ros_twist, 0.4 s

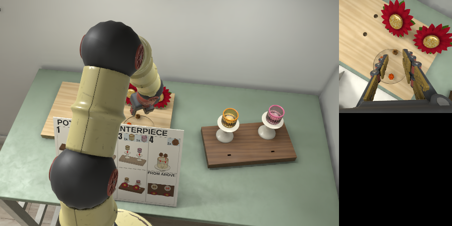R 601 -14 108, 35 21 -91, 51 -86 -1, 38. Base. Camera -149 -169 1135, 59 3 -81, 8 -100 2

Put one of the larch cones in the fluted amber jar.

twist: {linear: {x: 0.028, y: 0.016, z: -0.048}, angular: {x: -0.11, y: 0.19, z: -0.09}}
gripper: {position: 0.038}
cmd_vel: {linear: {x: 0.000, y: 0.000}, angular: {z: 0.000}}
